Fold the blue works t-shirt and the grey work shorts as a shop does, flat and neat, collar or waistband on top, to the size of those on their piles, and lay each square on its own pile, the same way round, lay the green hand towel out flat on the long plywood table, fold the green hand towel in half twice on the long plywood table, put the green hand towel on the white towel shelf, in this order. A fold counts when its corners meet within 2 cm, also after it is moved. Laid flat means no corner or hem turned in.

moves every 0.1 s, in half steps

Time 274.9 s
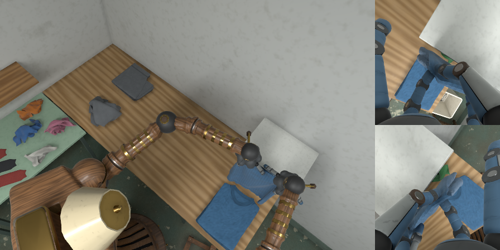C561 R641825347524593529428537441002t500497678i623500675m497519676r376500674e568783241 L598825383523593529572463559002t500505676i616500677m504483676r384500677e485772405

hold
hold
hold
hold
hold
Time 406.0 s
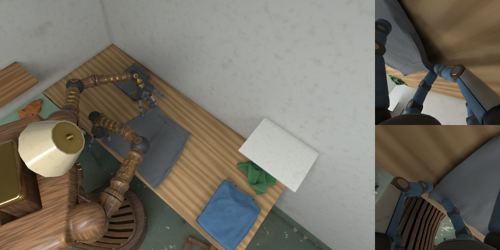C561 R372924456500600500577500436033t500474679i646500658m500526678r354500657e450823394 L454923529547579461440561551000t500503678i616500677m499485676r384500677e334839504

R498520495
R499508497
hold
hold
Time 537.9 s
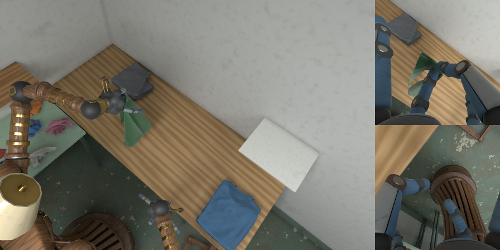C561 R479881318493599510435503424048t500466679i646500657m500534679r354500657e507806210 L430777445530563572557428540000t500510679i623500675m500493681r384500677e315757431

hold
hold
hold
hold
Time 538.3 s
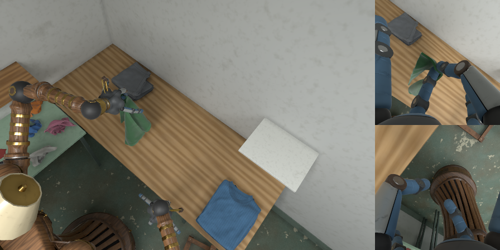C561 R479881318493599510435503424048t500466679i646500657m500534679r354500657e507806210 L430777445530563572557428540000t500510679i623500675m500493681r384500677e315757431

hold
hold
hold
hold
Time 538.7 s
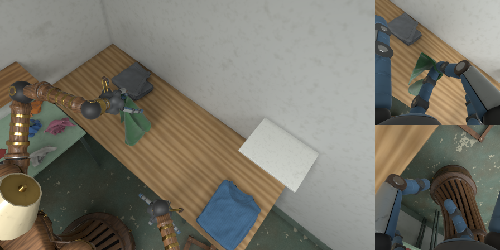C561 R479881318493599510435503424048t500466679i646500657m500534679r354500657e507806210 L430777445530563572557428540000t500510679i623500675m500493681r384500677e315757431

hold
hold
hold
hold
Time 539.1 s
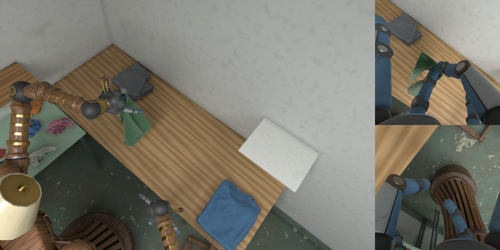C561 R479881318493599510435503424048t500466679i646500657m500534679r354500657e507806210 L430777445530563572557428540000t500510679i623500675m500493681r384500677e315757431

hold
hold
hold
hold
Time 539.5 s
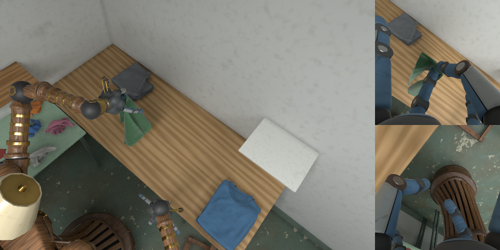C561 R479881318493599510435503424048t500466679i646500657m500534679r354500657e507806210 L430777445530563572557428540000t500510679i623500675m500493681r384500677e315757431

hold
hold
hold
hold
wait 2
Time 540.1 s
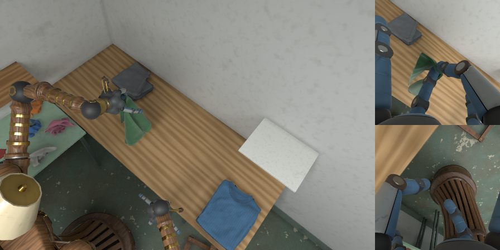C561 R479881318493599510435503424048t500466679i646500657m500534679r354500657e507806210 L430777445530563572557428540000t500510679i623500675m500493681r384500677e315757431

hold
R498498504502500501500t500505500m500494500 L496498500500502500500
R500496511503500503500 L496498500500504500500
R500494520506500507500t500501500m500497499 L494498499500506500500
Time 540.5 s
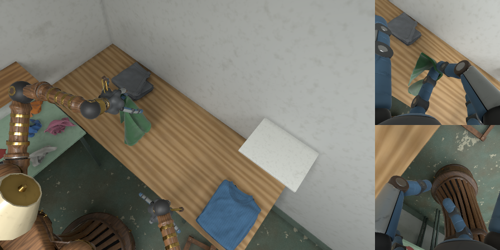C561 R479880320491599511435503424039t500471679i646500657m500529679r354500657e507807210 L430777445531563571558428538000t500510679i623500675m500493681r384500677e314757431

R502494529507500510500t500507497i497500503m500490495r502500502 L494498499501508498500
R505492539510500513500t500502500i500500501m500499500r501500500 L494498499501514498500
R505490548515500515500 L496498500500518500500
R505490553517500516500i501500499r498500498 L495500502500518500500
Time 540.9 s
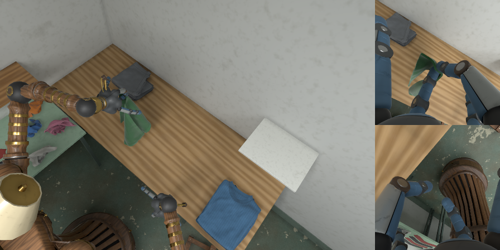C561 R480879330480596520435502424035t500473679i645500658m500527679r359500662e508813212 L430777445539563567562428532000t500511679i623500675m500494681r384500677e310760433

R503492552514500517500 L493498501500516500500
R504492550514500517500 L493498501500516500500
R504492550514500517500 L495500502498518499500
R503492552514500517500 L494498499499518497500
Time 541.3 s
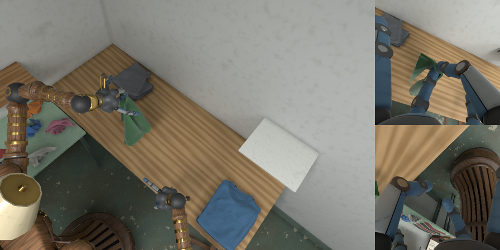C561 R481877342467590529435501424036t500472679i644500660m500528679r356500660e509822216 L430777446547563561566428524000t500511679i623500675m500494681r384500677e304765435

R504492550514502517500i503500497 L494498499501518498500
R503494547517502516500 L495498502500518500500
R501496548517500516500 L496498500500518500500
R501496546514500517500r497500497 L496498500500516500500
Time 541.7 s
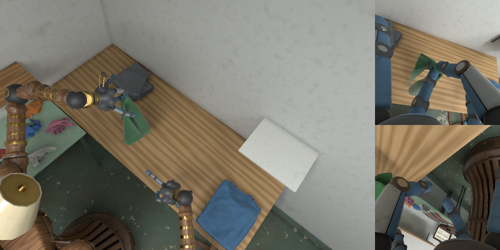C561 R481876353456581539434500424036t500472679i644500660m500528679r356500660e510831221 L430777446555563555568428514000t500511679i623500675m500494681r384500677e300771437

R501496546514500517500 L495498502500516500500
R501498548514502517500 L495498502501516498500
R500500546515502515500 L493498501501516498500
R498500545517500516500 L494498499500514500500
